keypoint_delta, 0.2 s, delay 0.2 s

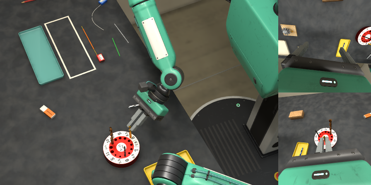R -25 1225 690, -61 62 -49, -63 0 78, 7. L 69 1142 402, 0 100 0, -34 0 94, 110. Camera 1340, 0 83 56, 100 0 0

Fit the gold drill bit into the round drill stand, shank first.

R498505500494496502502496492 L500500500500500500500500500
